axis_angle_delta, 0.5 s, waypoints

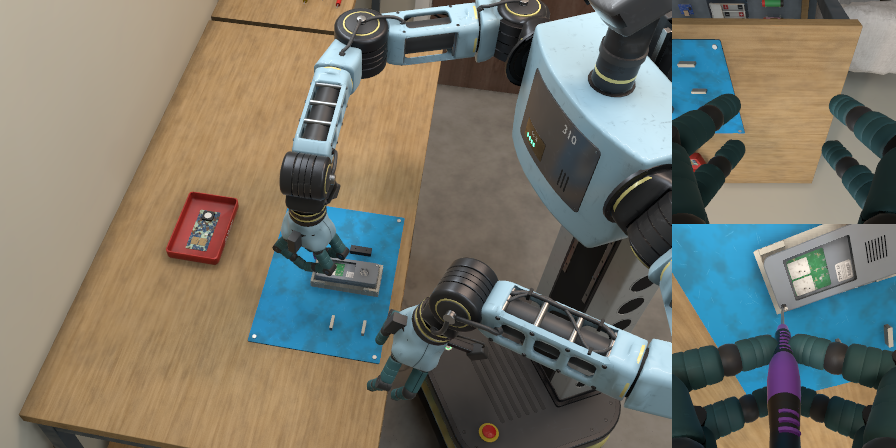R 517 -35 83, 0 2 -100, -68 74 2, 3, tips 18 -10 107, 19 9 107, -19 5 109, -19 -5 109. L 479 233 177, 31 -17 -94, 49 87 0, 58, tips 19 37 131, 19 -36 131, -19 -37 131, -19 36 131. Base. Camera 707 680 1135, -19 -59 -79, -95 31 0

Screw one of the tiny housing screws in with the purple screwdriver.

right position: -2.2 0.4 0.4; rotation: 0.01 0.00 1.00 75.4; gripper: 0.0; thumb: -0.1 1.0 -0.8; index: 0.7 -1.5 -1.4; middle: 0.0 -1.7 -1.7; ring: 0.0 1.7 -1.7
left position: 0.0 0.0 0.0; gripper: 5.8; thumb: 0.0 0.0 0.0; index: 0.0 0.0 0.0; middle: 0.0 0.0 0.0; ring: 0.0 0.0 0.0
